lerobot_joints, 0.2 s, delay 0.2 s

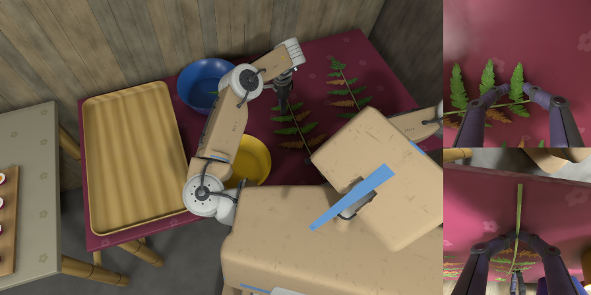R joints 112 -5 -104 118 -68 -17 87, 343 14 17, 34 24 -91, -57 82 0, 0, tips 0 -8 145, 0 8 146. L joints 110 1 -124 49 -67 35 -21, 532 152 19, 1 -11 -99, 96 29 -2, 17, tips 0 16 146, 0 -18 146. Torso joints 329. Base. Camera -167 151 949, 45 17 -88, 25 -97 -6
{"right_j1.pos": 112.2, "right_j2.pos": -5.1, "right_j3.pos": -103.6, "right_j4.pos": 117.6, "right_j5.pos": -67.7, "right_j6.pos": -16.8, "right_j7.pos": 87.1, "right_grip.pos": 0, "right_thumb_x.pos": 0.0, "right_thumb_y.pos": -7.9, "right_thumb_z.pos": 145.4, "right_index_x.pos": 0.0, "right_index_y.pos": 7.7, "right_index_z.pos": 146.4, "left_j1.pos": 109.6, "left_j2.pos": 1.4, "left_j3.pos": -123.6, "left_j4.pos": 49.5, "left_j5.pos": -67.0, "left_j6.pos": 35.4, "left_j7.pos": -20.8, "left_grip.pos": 14, "left_thumb_x.pos": 0.0, "left_thumb_y.pos": 16.3, "left_thumb_z.pos": 146.1, "left_index_x.pos": 0.0, "left_index_y.pos": -17.7, "left_index_z.pos": 146.4, "t1.pos": 329.3, "forward.pos": 0.0, "left.pos": 0.0, "turn_left.pos": 0.0}

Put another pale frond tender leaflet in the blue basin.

{"right_j1.pos": 112.3, "right_j2.pos": -5.1, "right_j3.pos": -103.6, "right_j4.pos": 117.6, "right_j5.pos": -67.7, "right_j6.pos": -16.8, "right_j7.pos": 87.1, "right_grip.pos": 0, "right_thumb_x.pos": 0.0, "right_thumb_y.pos": 4.2, "right_thumb_z.pos": 139.7, "right_index_x.pos": 0.0, "right_index_y.pos": -9.7, "right_index_z.pos": 138.1, "left_j1.pos": 109.5, "left_j2.pos": 0.4, "left_j3.pos": -125.4, "left_j4.pos": 46.8, "left_j5.pos": -66.8, "left_j6.pos": 37.6, "left_j7.pos": -22.1, "left_grip.pos": 2, "left_thumb_x.pos": 0.0, "left_thumb_y.pos": 9.0, "left_thumb_z.pos": 143.7, "left_index_x.pos": 0.0, "left_index_y.pos": -7.1, "left_index_z.pos": 142.8, "t1.pos": 329.3, "forward.pos": 0.0, "left.pos": 0.0, "turn_left.pos": 0.0}
